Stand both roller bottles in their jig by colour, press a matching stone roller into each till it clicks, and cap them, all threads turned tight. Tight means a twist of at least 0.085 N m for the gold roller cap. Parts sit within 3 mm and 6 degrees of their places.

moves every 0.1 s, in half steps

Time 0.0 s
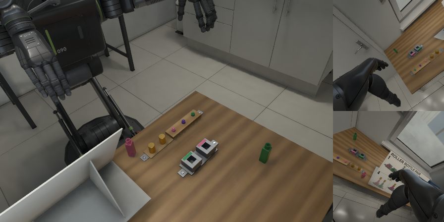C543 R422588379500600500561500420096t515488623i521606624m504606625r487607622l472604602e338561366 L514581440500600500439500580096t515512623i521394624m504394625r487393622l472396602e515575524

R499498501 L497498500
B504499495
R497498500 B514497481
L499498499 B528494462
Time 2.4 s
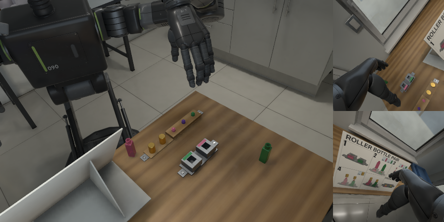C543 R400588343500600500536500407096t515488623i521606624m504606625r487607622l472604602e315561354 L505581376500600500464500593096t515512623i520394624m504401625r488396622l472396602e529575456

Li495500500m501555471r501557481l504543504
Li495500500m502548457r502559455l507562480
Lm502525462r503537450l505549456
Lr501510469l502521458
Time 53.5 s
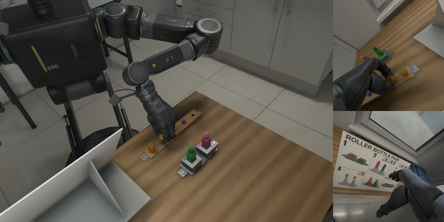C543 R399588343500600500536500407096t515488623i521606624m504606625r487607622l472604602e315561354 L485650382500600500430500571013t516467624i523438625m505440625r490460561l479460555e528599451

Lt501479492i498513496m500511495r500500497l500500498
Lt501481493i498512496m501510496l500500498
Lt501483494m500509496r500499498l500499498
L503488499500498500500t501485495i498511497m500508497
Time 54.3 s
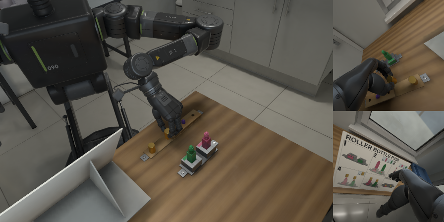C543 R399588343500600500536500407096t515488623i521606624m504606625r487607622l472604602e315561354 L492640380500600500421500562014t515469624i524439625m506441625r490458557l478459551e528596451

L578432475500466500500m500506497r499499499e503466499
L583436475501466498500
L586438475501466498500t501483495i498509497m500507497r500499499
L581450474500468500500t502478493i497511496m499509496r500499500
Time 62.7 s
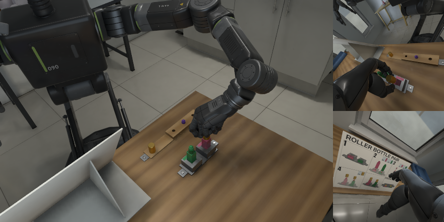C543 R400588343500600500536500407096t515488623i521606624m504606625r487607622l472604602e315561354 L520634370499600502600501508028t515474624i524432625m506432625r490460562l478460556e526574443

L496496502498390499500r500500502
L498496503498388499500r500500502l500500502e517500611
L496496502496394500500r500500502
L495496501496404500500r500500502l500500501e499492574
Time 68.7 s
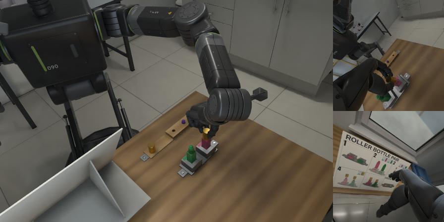C543 R399588343500600500536500407096t515488623i521606624m504606625r487607622l472604602e315561354 L520634371500600500539500408013t515468624i524440625m506439625r490457556l478458551e514573420

L499498502501508498500
hold
hold
L499498502500496500500t501485495i499508497m500506497
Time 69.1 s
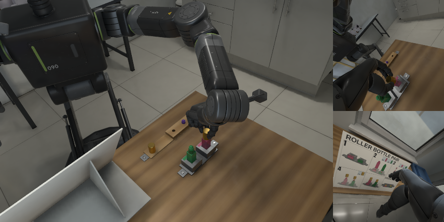C543 R399588343500600500536500407096t515488623i521606624m504606625r487607622l472604602e315561354 L520634371500600500537500407013t515468624i524440625m506439625r490457556l478458551e514573419

L499498502500490500500t500496499i500502499m500502499
L501498503500470500500t500501500i500499500m500499500
L501498503500446500500t500501500i499499500m500499500e508506510
L501498503500418500500t500502500i499498500m500498500
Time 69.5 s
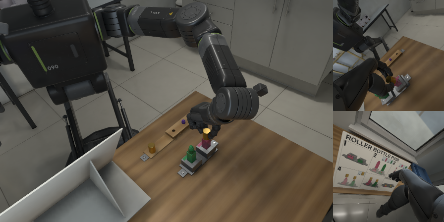C543 R399588343500600500536500407096t515488623i521606624m504606625r487607622l472604602e315561354 L520634371500600501560500420018t514470624i524438625m506437625r490457556l478458551e515574420

L501496503498400499500t500502500i500497500m500498500
L500496504498390499500t501505500i500494500m500496500r500501502l500501501e539500566
L500496504499390502500t501504500m500496500r500502504l500501504
L498496503499388502500r501503505l500501503
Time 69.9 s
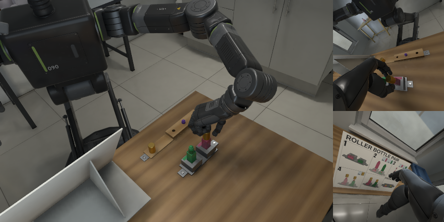C543 R400588343500600500536500407096t515488623i521606624m504606625r487607622l472604602e315561354 L520634371500600501598500481027t515475624i524432625m506433625r490458559l478459553e522575432

L498496503497388501500r500501506l501501505e539496606
L496496502498388499500m501499500
L498496503498388499500r500499503l500500503
L496498502498390499500r500500502l500500502e517496604
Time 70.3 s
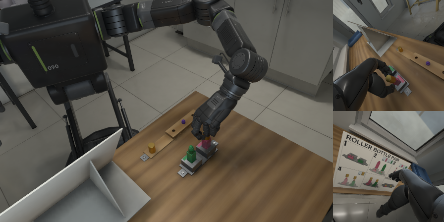C543 R400588343500600500536500407096t515488623i521606624m504606625r487607622l472604602e315561354 L520634371501600501588499547028t515475624i524432625m506432625r490459563l478460557e529574453

L496496502497392501500r500500502
L495494501497402501500
L495496501497414501500r500501501l501500501e497492555
L496496500498420499500
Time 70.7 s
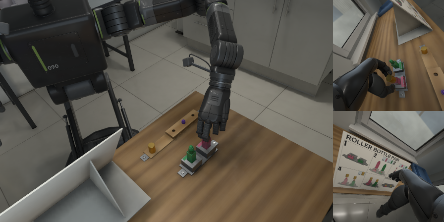C543 R400588343500600500536500407096t515488623i521606624m504606625r487607622l472604602e315561354 L520634371500600501533500594028t515475624i524432625m507432625r490460566l479460559e529573469

L496496500498424499500e499500528
L496496500500424500500l500501501e503518514
L496498500500422500500e505522503
L498498499500416500500
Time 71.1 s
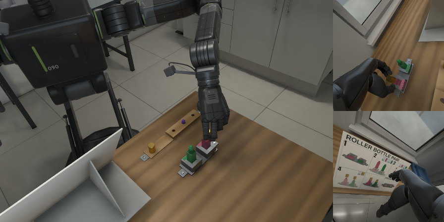C543 R400588343500600500536500407096t515488623i521606624m504606625r487607622l472604602e315561354 L519634371500600501487499599028t515475624i524432625m507432625r490460566l479461560e530575472

L498496499498410499500
L498496499500404500500
L497496498500396500500
L497498498501390498500
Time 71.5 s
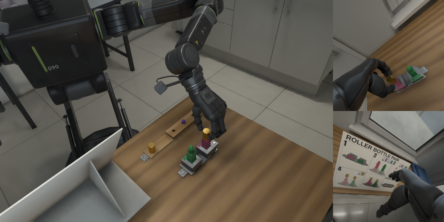C543 R400588343500600500536500407096t515488623i521606624m504606625r487607622l472604602e315561354 L519634371499600500430499571028t515475624i524432625m507432625r490460566l478461560e529572463

L498498499501386498500e478466390
L497498501503388499500
L499496502503388499500
L497498501503400499500e467490408
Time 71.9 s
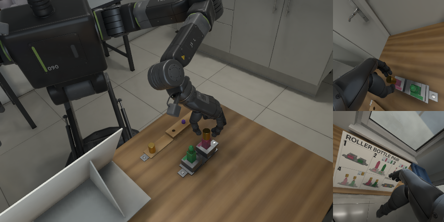C543 R399588343500600500536500407096t515488623i521606624m504606625r487607622l472604602e315561354 L519634371500600499400500493028t515475624i524432625m507432625r490460566l478461560e525568443

L497498501503418499500
L497496501503446499500
L498498503
L501498503500494500500
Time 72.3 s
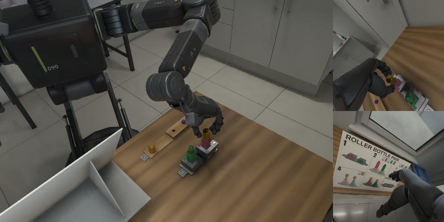C543 R399588343500600500536500407096t515488623i521606624m504606625r487607622l472604602e315561354 L519634371500600500407500463028t515475624i524432625m507432625r490460566l479461560e521567433

hold
L499498502
Lt500497500i500503500m500503500
L497498501500504500500t500492500i500504500m500505500
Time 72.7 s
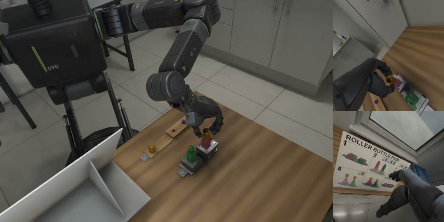C543 R399588343500600500536500407096t515488623i521606624m504606625r487607622l472604602e315561354 L519634371500600500407500463025t515474624i524433625m507433625r490460566l479461560e521567433

L499498502500506500500t500497500i500504500
L499496502500508500500t500497500i500504500m500505500
L499496502500508500500t500497500i500504500m500504500
L499498502500508500500i500504500
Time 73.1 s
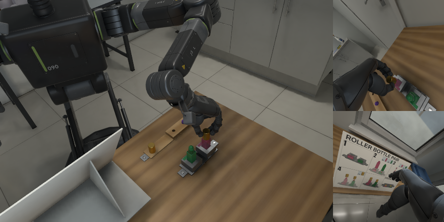C543 R399588343500600500536500407096t515488623i521606624m504606625r487607622l472604602e315561354 L519634371500600500405500468017t515470624i524438625m507438626r490460566l478461560e521567434

L499498502500514500500t500493498i500503499m499503498l500500499
L499498502500534500500t502481493i499508497m499509496r500500497l501500497
L499498502500558500500t503471488i498513495m499513494
L498498503499582502500t502478492i498511496m500511495r500500497l501499497e525500567
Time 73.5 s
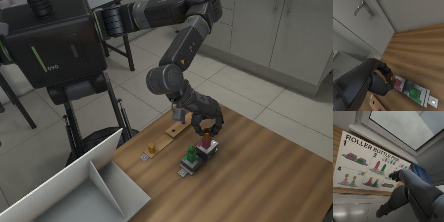C543 R399588343500600500536500407096t515488623i521606624m504606625r487607622l472604602e315561354 L519634371500600501400500495013t516467623i524439625m506439625r490460563l479461557e523568439

L498496503499598502500t501480493r500500497l501499497
L500496504498608499500t501478492i497512496m499512495
L500498504498608499500t502476490i498513495m499513494r500500497l500500498e521526604
L498498503497610501500t502474489i498514495r500499497l500500498
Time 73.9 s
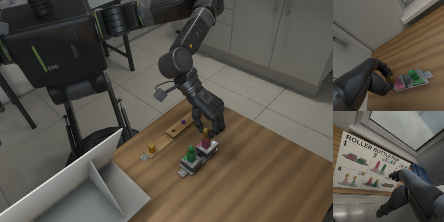C543 R400588343500600500536500407096t515488623i521606624m504606625r487607622l472604602e315561354 L519634371500600501422500563013t516467624i524439625m506439625r490460560l479460554e528571457

L499498502499606502500t502475490i498513495l500500498
L501496503499600502500t501476491r500499498l500499498
L501496503499592502500t501477491i497512496m500512495r500499498
L499498502497586501500t501478491l500499499e501512529
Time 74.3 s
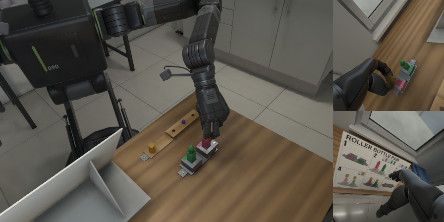C543 R400588343500600500536500407096t515488623i521606624m504606625r487607622l472604602e315561354 L519634371500600501472499596013t516468624i524439625m506439625r490459557l479459552e530576471

L499498502497582501500t501479492i498511496m500511495r499499499l500499499
L499498502499580502500i498511496r499499499
L502498501502582501500t501480493m499510496e502520478
L500498500502586501500i498510497r500499499e503528464
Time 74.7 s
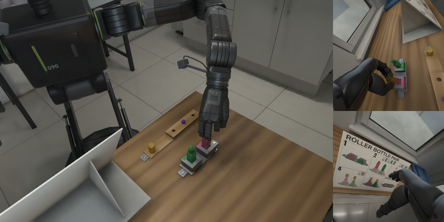C543 R400588343500600500536500407096t515488623i521606624m504606625r487607622l472604602e315561354 L520634371500600500534499594014t516468624i524439625m506439625r490458556l478458551e530578471

L499498502500592500500t501481493
L499498502500602500500
L499498502500606500500
L498498499500608500500
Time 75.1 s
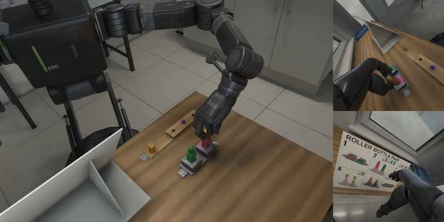C543 R400588343500600500536500407096t515488623i521606624m504606625r487607622l472604602e315561354 L520634371500600500586500551014t516467624i524439625m505439625r490457556l478458551e530582458

L500498500500610500500
L500500500500610500500e471496386
L497498501501598498500
L497498501501582498500e468488417
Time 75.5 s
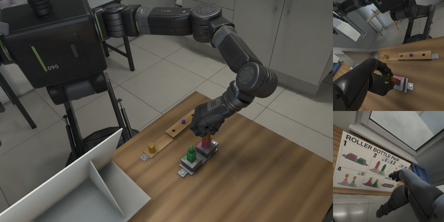C543 R400588343500600500536500407096t515488623i521606624m504606625r487607622l472604602e315561354 L520634371499600499599501483013t516467624i524439625m505439625r490457556l478458551e525582438

L499498502501568498500
L502498501501562498500t499484495i498509497m501508497r500499500
L499498502501560498500t498482494i498511496m501509496
L499498502501560498500t497481493m500510496
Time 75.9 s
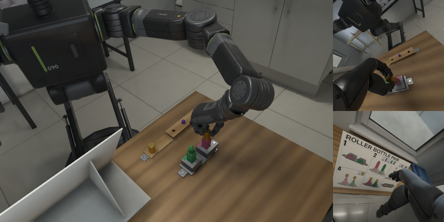C543 R399588343500600500536500407096t515488623i521606624m504606625r487607622l472604602e315561354 L520634371499600500582501443014t518468624i524439625m506439625r490457556l478458551e520581427

L499498502501552498500e479488466
L499498502501538498500t496481493
L499498502498526499500t496480492e490484482
L499498502500520500500t495479492i498511496
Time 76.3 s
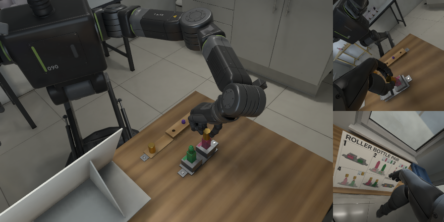C543 R399588343500600500536500407096t515488623i521606624m504606625r487607622l472604602e315561354 L520634371500600500566500425013t518467624i524439625m505440625r490457556l478458551e517579423

L499498502500520500500e489486487
L499498502500520500500
L499498502498520499500e492484490
L499498502500496500500t494480492e498502499
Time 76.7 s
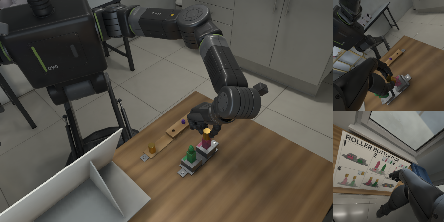C543 R399588343500600500536500407096t515488623i521606624m504606625r487607622l472604602e315561354 L520634371500600500556500417013t518467624i523439625m505440625r490457556l478458551e516576421

hold
hold
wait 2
L499496502t496486495i499508497m500507497
Lt499496499i500502499m500502499
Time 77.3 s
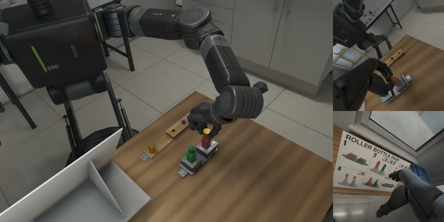C543 R399588343500600500536500407096t515488623i521606624m504606625r487607622l472604602e315561354 L520634371499600500561501421013t517468624i524439625m505440625r490457556l478458551e516577422

L499494502t500501500i500499500m500499500
L499488502t500501500i500499500m500498500
L499470502t499501500i500498500m500498500e493474496
L496452502500494500500t499502500i500498500m500498500e490456497
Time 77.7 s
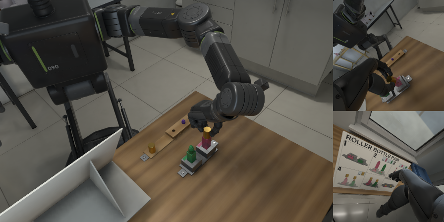C543 R400588343500600500536500407096t515488623i521606624m504606625r487607622l472604602e315561354 L520631371499600500561501421018t517470624i524436625m505437625r490457556l478458551e516575422

L487450502500480500500t499506500i500494500m500493500r500501502l500501501e495458509
L480464502500466500500t499508500i500492500m501491500r500502503l500501503e504476516
L474480505500460500500r500503504
L469490505500458500500r500501506l501502506
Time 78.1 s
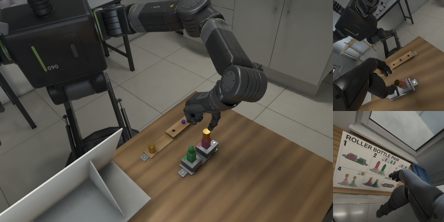C543 R399588343500600500536500407096t515488623i521606624m504606625r487607622l472604602e315561354 L516625371500600500577500437034t516478624i524429625m506428625r490459560l478460554e517569425

L465496504500458500500r500500504l500500503
L466498503500458500500t499501500r500500502l500500503
L466500503500458500500r500500502l500500502
L465500504499458502500l501501503e517494538
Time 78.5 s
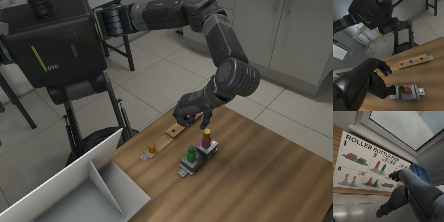C543 R399588343500600500536500407096t515488623i521606624m504606625r487607622l472604602e315561354 L509625371500600500592500462036t515479624i524428625m506428625r490459564l478461558e521569432

L465502504499458502500r500500502l501500501
L465504504500458500500r500500502l501500501
L466506503500458500500e519518542
L466506503498458499500e518516539
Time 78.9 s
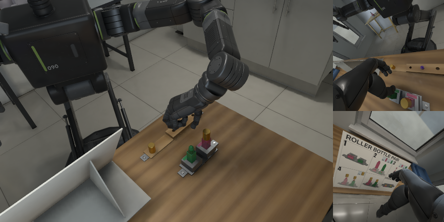C543 R399588343500600500536500407096t515488623i521606624m504606625r487607622l472604602e315561354 L503626372500600500599500490036t515479624i524428625m506428625r490459566l479461560e524569440

L467508504498458499500e516510540
L465506504499458502500e512504538
L466508505499458502500e511502540
L467510504500458500500e509500536
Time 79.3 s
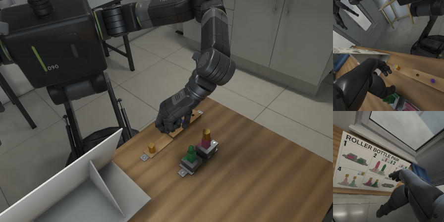C543 R400588343500600500536500407096t515488623i521606624m504606625r487607622l472604602e315561354 L496629372500600500598500519036t515479624i524428625m506428625r490459566l479461560e527570448

L467510504500458500500e508498533
L466510503500458500500
L467510504498458499500
L467512504498458499500
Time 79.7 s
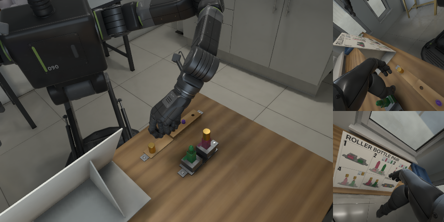C543 R400588343500600500536500407096t515488623i521606624m504606625r487607622l472604602e315561354 L490631372501600500589499546036t515479624i524428625m506428625r490459566l479461560e528570454

L468512502499458502500
L467514504499458502500
L467514504500458500500e503500518
L469514505500458500500e503506514
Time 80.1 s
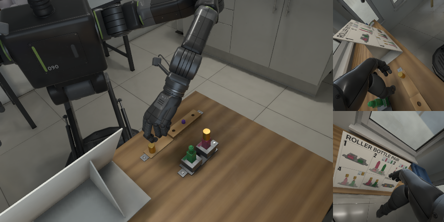C543 R400588343500600500536500407096t515488623i521606624m504606625r487607622l472604602e315561354 L484634373500600500572500570036t515479624i524428625m506428625r490459566l479461560e528570459

L470516503500458500500e504510509
L472518504500458500500e503512502
L473520502500456500500e503510495
L476520502500458500500
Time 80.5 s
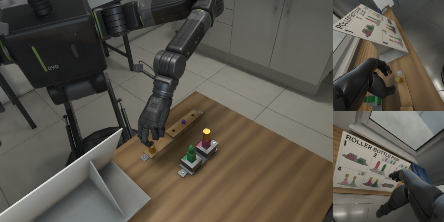C543 R400588343500600500536500407096t515488623i521606624m504606625r487607622l472604602e315561354 L479639373500600500548500588036t515479624i524428625m506428625r490459566l479461560e529572459

L480520502500462500500
L485518502500468500500
L490514501500476500500
L495510501500484500500
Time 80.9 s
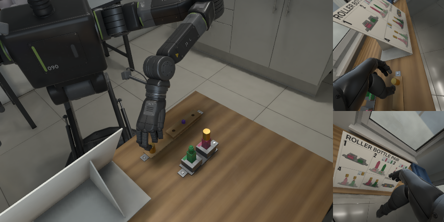C543 R399588343500600500536500407096t515488623i521606624m504606625r487607622l472604602e315561354 L476642373500600501530499595036t515479624i524428625m506428625r490459566l479461560e529572457

hold
L499500502500496500500
hold
hold
hold
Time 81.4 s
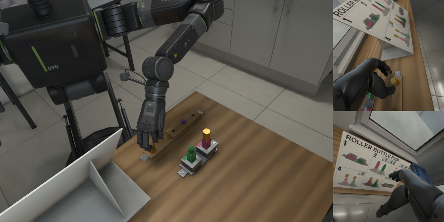C543 R399588343500600500536500407096t515488623i521606624m504606625r487607622l472604602e315561354 L476643373500600501527499596036t515479624i524428625m506428625r490459566l479461560e529573457

L499512502t500495500i500505500m500505500
L499526502498500499500t500490500i500510500m500511500
L501534503t500489500i500511500m500511500
L501530503t500497500i499501500m500501500
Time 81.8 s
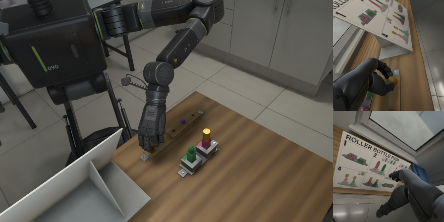C543 R399588343500600500536500407096t515488623i521606624m504606625r487607622l472604602e315561354 L476648373500600500527500596017t515470624i524438625m506438625r490459566l479461560e529575456

L499520502t501487496i499506498m500506497r500500498l500500498
L499512502t503475491i498512496m500511495r500500497
Lt504469487i498516494m499515493r500500497l501500497
Lr500500497
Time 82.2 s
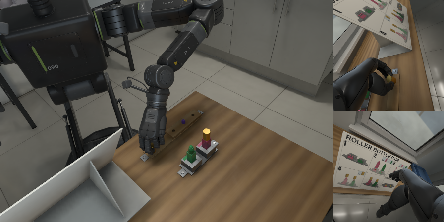C543 R399588343500600500536500407096t515488623i521606624m504606625r487607622l472604602e315561354 L476650373500600500527500596014t515467623i524438625m506438624r490459563l479461558e529576455

Li497515494m499515493r500500497l501500497
Lr500500497
Lr500500497l500500498
Li498515495r500500497l500500498
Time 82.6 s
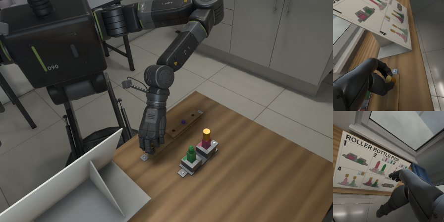C543 R399588343500600500536500407096t515488623i521606624m504606625r487607622l472604602e315561354 L476650373500600500527500596013t515467623i523439624m505439624r490460560l479461555e529576455

hold
Lt503473488i498514495m501514494r500499498l500499498
Lt502474489
L500492500500494500500t502476490i497512496m501513495
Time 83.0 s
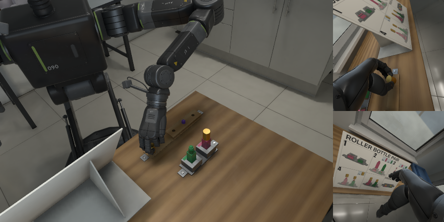C543 R399588343500600500536500407096t515488623i521606624m504606625r487607622l472604602e315561354 L476650373500600500527500596013t515467623i525439625m506438625r491459557l479460552e529576455

L503474499500486500500t502477491m500512495r499499499l500499499e500486504
L508460498500476500500
L515454495500468500500t502479492i498512496r499499499l500499499
L521462492500464500500t502480493i498511496m500512495r500499499
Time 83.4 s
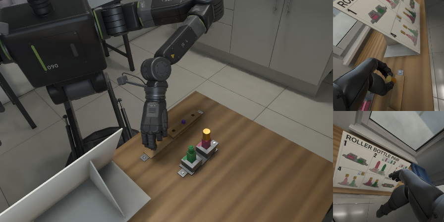C543 R399588343500600500536500407096t515488623i521606624m504606625r487607622l472604602e315561354 L479643373500600500510500600013t515467623i524439625m506438625r490458556l478459551e529574456

L527464486500462500500t502481493m500511495
L528466484500460500500
L530468485501460498500r500499500
L532470486501460498500e496482484
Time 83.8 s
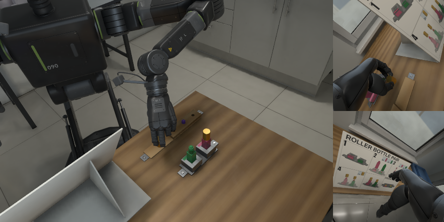C543 R400588343500600500536500407096t515488623i521606624m504606625r487607622l472604602e315561354 L484638370500600500486500599014t515467623i524439625m506438625r490457556l478458551e528572455

L533472485500460500500t503479492e493480484
L533472485500460500500
L533474485500462500500
L534474486501462498500
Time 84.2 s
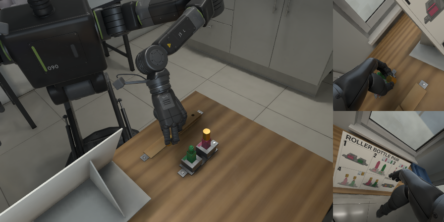C543 R399588343500600500536500407096t515488623i521606624m504606625r487607622l472604602e315561354 L492632366499600500456500590014t515467623i524439625m506438625r490457556l478458551e527569452

L535476484501462498500
L534476483501460498500
L535480484500460500500
L536480482498460499500e487482471
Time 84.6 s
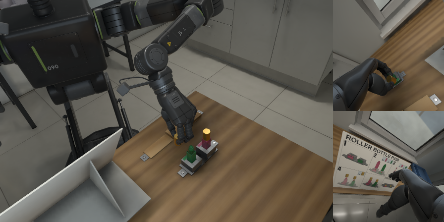C543 R399588343500600500536500407096t515488623i521606624m504606625r487607622l472604602e315561354 L499628363499600500434500575014t515467623i524439625m506438625r490457556l478458551e526566448

L538482483498460499500
L535484484501464498500
L532490486501468498500
L523496488500474500500
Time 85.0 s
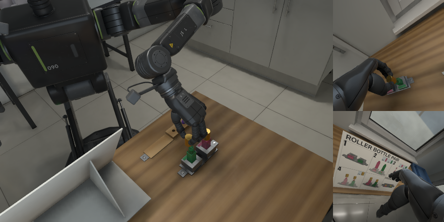C543 R399588343500600500536500407096t515488623i521606624m504606625r487607622l472604602e315561354 L506626359500600500418500557014t515467623i524439625m506438625r490457556l478458551e524564443

L515500495500482500500
L507502497500490500500
L503500499
hold
